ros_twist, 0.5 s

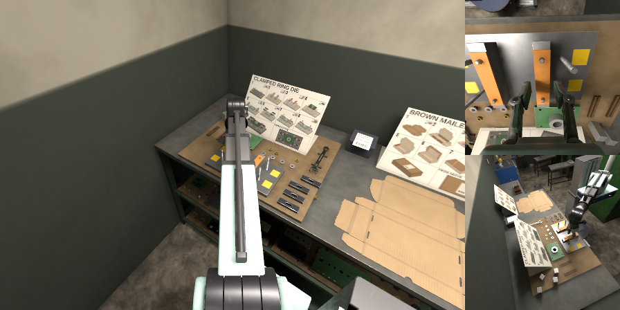R 412 -518 105, 0 1 -100, 100 1 0, 42. Base. Camera 1 102 792, 41 -59 -70, -83 -56 0

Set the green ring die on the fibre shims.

twist: {linear: {x: 0.020, y: -0.187, z: 0.033}, angular: {x: 0.00, y: 0.00, z: 0.42}}
gripper: {position: 0.076}
cmd_vel: {linear: {x: 0.000, y: 0.000}, angular: {z: 0.000}}
